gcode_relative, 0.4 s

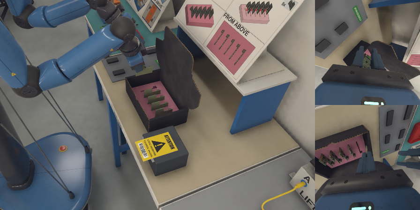R 506 -56 138, 22 33 -92, -24 93 27, 3. L 520 62 159, 64 -22 -74, 65 -36 67, 24. Base. Camera 424 -867 794, 14 68 -72, 99 -15 4

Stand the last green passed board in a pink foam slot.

T1 G91 G1 X10.4 Y-6.6 Z-9.3 A-12.4 B-2.9 C-0.1 S0.0
T2 G91 G1 X3.2 Y14.8 Z2.7 A-8.1 B11.7 C5.3 S24.0
